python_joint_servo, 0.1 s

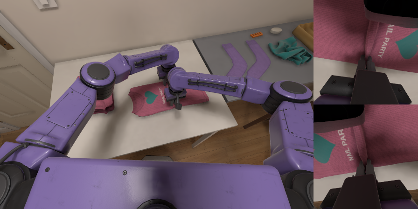R joints 75 31 82 100 -78 -92 83, 453 -72 828, 0 0 -100, 28 -96 0, 9. L joints 83 -7 68 42 -55 -83 -91, 584 -34 828, 1 0 -100, -28 96 0, 8. Torso joints 774. Base. Head 2 63. Camera 114 2 1469, 45 2 -89, 4 -100 0
right.servo_j([1.312, 0.544, 1.435, 1.749, -1.362, -1.613, 1.449])
right.gripper.move(0.009)
left.servo_j([1.444, -0.117, 1.191, 0.739, -0.967, -1.457, -1.591])
left.gripper.move(0.008)
torso.move(0.774)
base.move(0.000, 0.000, 0.000)
head.move(0.035, 1.100)

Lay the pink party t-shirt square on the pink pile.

right.servo_j([1.356, 0.557, 1.445, 1.781, -1.308, -1.649, 1.472])
right.gripper.move(0.006)
left.servo_j([1.476, -0.089, 1.235, 0.792, -0.970, -1.508, -1.550])
left.gripper.move(0.006)
